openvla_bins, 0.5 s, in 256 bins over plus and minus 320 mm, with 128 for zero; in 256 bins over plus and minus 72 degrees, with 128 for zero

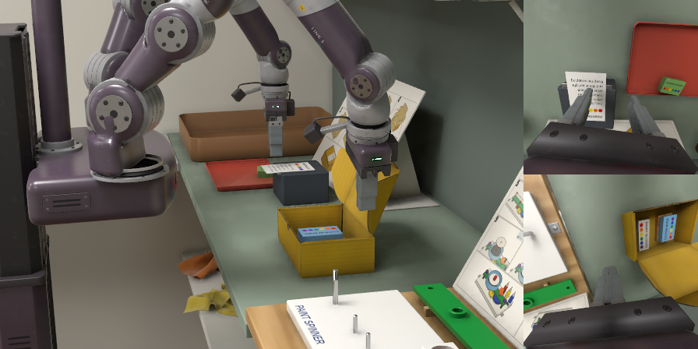R 173 45 1445, 3 86 51, -18 -49 85, 0. L 33 -64 2075, 2 97 25, -4 -25 97, 64. Base. Camera 584, -2 -97 -26

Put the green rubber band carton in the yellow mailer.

128 128 128 128 128 128 12 121 128 181 127 132 129 187 128 128 128
